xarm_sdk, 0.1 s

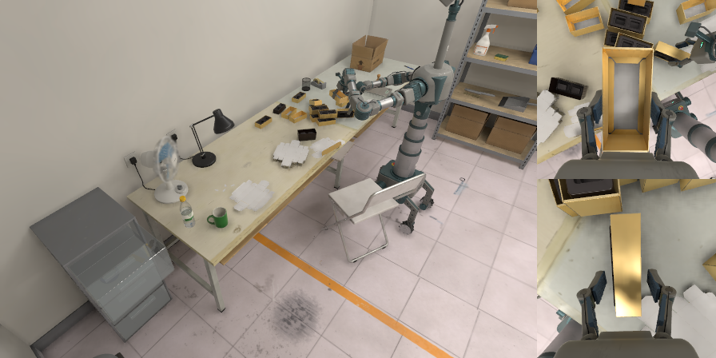R 545 78 803, 24 25 -94, 72 -70 0, 66. L 501 323 1050, 37 -18 -91, -43 -90 0, 65. Base. Camera -630 2175 2148, 53 -52 -66, -72 -69 -3
right.set_servo_cartesian([545.2, 78.5, 802.9, -179.8, -20.4, 45.6])
right.set_gripper_position(582)
left.set_servo_cartesian([500.7, 322.6, 1049.6, -180.0, -24.1, -25.5])
left.set_gripper_position(579)
base.move(0.0, 0.0, 0.0)

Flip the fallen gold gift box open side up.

right.set_servo_cartesian([545.2, 78.5, 803.3, -179.7, -20.5, 45.5])
right.set_gripper_position(308)
left.set_servo_cartesian([500.5, 322.5, 1049.3, -180.0, -24.1, -25.5])
left.set_gripper_position(566)
base.move(-0.1, -0.1, 0.0)
